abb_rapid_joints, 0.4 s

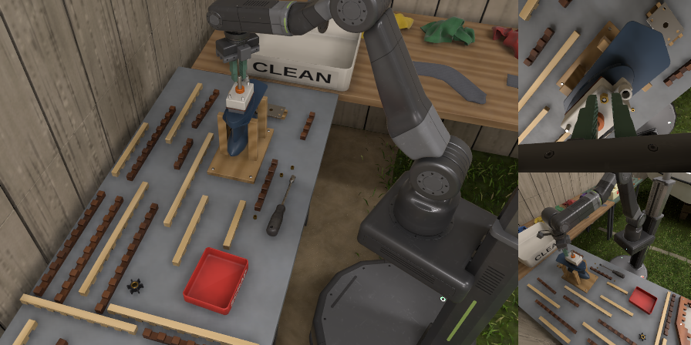R joints -9 43 60 0 77 27, 661 33 274, 0 0 -100, -31 -95 0, 16. Torso joints 439. Base. Camera -104 866 1115, 43 -52 -74, -77 -64 0
MoveAbsJ [-9.3,43.0,60.0,0.1,76.9,27.4], vmax, fine, tool0;
g_MoveTo 16.1;
Set_torso [439.0];
Set_base [0.0,0.0,0.0];

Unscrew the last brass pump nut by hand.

MoveAbsJ [-9.3,43.1,60.0,0.0,76.9,81.0], vmax, fine, tool0;
